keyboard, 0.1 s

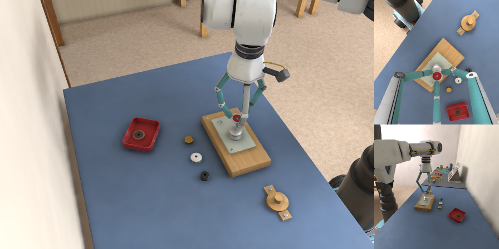R 129 655 610, 0 100 0, -86 0 -51, 27, tips 0 -19 199, 18 10 199, -17 11 199. Camera 759, 0 75 67, 100 0 0

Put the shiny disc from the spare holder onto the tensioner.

> f2 x15
